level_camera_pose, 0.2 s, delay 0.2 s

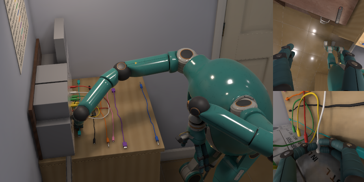R -321 1264 1537, -24 68 70, 15 73 -66, 3, tips 0 -11 129, 12 8 130, -12 10 131. L 202 1043 1037, 0 100 0, -42 0 91, 126, tips 0 75 145, 12 -74 147, -12 -74 147. Base. Camera 1305, -1 58 81, 100 1 0
R420816634476568570515573434003t500500500i500500500m500500500 L551761509500600500458500591126t500500500i500500500m500500500 B500500500

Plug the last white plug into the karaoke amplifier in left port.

R423813631475568569516573433020t500492500i500509501m500508499 L550761509500600500458500591126
